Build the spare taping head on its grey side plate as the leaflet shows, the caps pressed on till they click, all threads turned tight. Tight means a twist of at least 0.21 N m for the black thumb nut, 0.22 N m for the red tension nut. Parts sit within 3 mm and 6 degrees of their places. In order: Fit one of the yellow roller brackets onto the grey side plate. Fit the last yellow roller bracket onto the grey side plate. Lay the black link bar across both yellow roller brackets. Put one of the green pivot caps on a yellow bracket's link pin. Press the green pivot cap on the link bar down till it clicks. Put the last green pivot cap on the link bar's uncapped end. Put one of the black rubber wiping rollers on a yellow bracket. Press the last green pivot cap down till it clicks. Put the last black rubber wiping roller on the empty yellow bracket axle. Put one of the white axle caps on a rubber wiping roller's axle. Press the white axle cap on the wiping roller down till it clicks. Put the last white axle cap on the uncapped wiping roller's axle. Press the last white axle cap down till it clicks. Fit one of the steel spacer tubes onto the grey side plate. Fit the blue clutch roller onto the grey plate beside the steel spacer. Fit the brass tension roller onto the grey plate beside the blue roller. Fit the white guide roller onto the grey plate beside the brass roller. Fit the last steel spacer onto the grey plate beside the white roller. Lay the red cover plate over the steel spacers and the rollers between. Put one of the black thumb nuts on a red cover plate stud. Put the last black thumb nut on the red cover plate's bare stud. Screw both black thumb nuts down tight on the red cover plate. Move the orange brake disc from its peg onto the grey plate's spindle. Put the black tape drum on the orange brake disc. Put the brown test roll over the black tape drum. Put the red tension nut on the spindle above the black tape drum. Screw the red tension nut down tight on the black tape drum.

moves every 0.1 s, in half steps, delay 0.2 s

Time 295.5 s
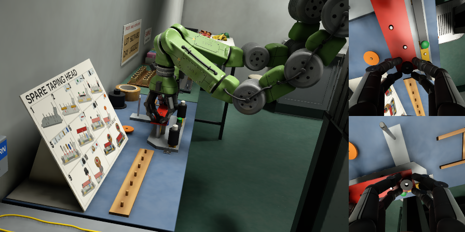C520 R506606577500600500538500593020t518482647i518518646m482518646r482482647e583552582 L501607533500600500592500460020t519518647i518482646m482482647r482518646e568571505

R504500499500398500500 L502498500500398500500
R502496500500436500500 L502498500500438500500
L502496500500478502500
hold
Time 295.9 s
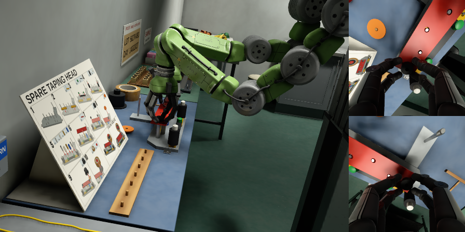C520 R506607577500600500450500587020t518482647i518518646m482518646r482482647e584546582 L501607533501600500588499547020t519518647i518482646m482482647r482518646e567571505

hold
hold
hold
R502500500 L504498497
R502502500 L504500497
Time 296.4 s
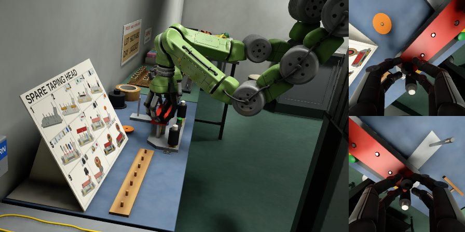C520 R506606577501600500442500582020t518482647i518518646m482518646r482482647e583545582 L501606533500600500583500556020t519518647i518482646m482482647r482518646e568572505

hold
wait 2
R502500500t500505500i500496500m500496500r500505500 L502498500t500494500i500505500m500505500r500496500
L502500500500502500500
R502500498500502502500t500505500i500496500m500495500r500505500 Lt500494500m500505500r500495500
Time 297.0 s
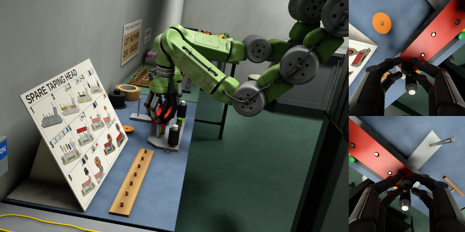C520 R506607577501600500443500582020t518482647i518518646m482518646r482482647e583545582 L501607533500600500583500556020t519518647i518482646m482482647r482518646e568572505

Rt500505500i500496500m500495500r500505500 Lt500494500i500505500m500505500r500495500
Rt500505500i500496500m500495500r500505500 Lt500494500i500505500m500505500r500495500
Rt500505500i500496500m500495500r500505500 Lt500494500i500505500m500505500r500495500
Rt500505500i500496500m500495500r500506500 Lt500495500i500505500m500506500r500495500
